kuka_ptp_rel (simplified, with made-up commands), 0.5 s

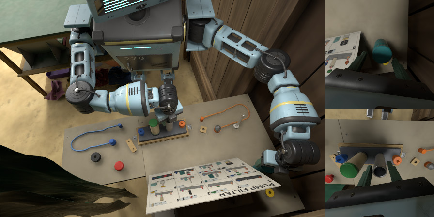R joints 113 -3 -91 91 87 -90 -110, 396 105 122, 0 0 -100, -41 91 -1, 43. L joints 118 49 -99 54 -86 85 -10, 608 493 127, 0 2 -100, 25 97 2, 73. Torso joints 419. Base. Camera 751 115 889, -48 -4 -87, 1 100 -6

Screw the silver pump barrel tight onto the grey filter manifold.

R: PTP_REL {A1 0.28, A2 -0.02, A3 -0.55, A4 -0.01, A5 0.21, A6 0.69, A7 -36.43}
R: GRIP(25.1)
L: PTP_REL {A1 -0.17, A2 -0.04, A3 -0.03, A4 -0.09, A5 0.02, A6 -0.10, A7 -0.05}
